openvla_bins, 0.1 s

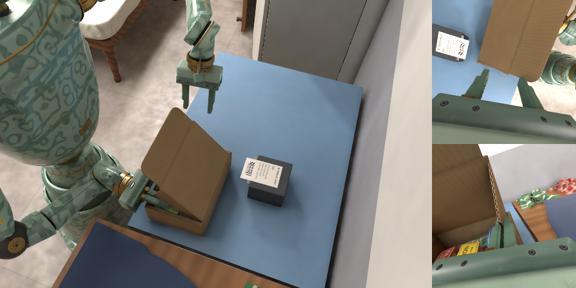R -137 165 1042, 91 35 -23, -42 78 -46, 3. L -49 -104 1020, -7 76 65, -97 -20 13, 57. Base. Camera 1063, 0 -56 -83

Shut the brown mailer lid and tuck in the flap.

128 128 128 128 128 128 11 121 138 119 130 131 133 132 128 128 128
